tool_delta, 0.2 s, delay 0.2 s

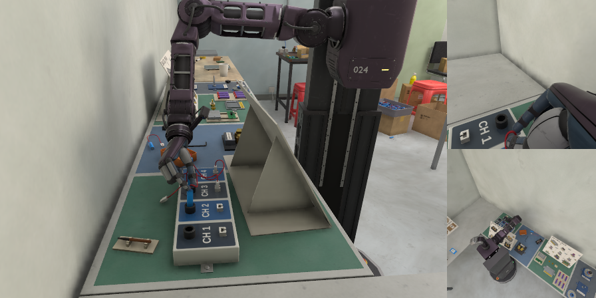R -78 354 592, 48 74 -47, -65 -6 -76, 0, tips 13 29 104, 14 48 106, 5 37 62, -9 34 56, -18 33 50. Base. Camera 460, 0 41 91, 100 0 0

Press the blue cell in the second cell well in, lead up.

R496500504500500500499t500506498i501494498m500500500r501500499l500500500
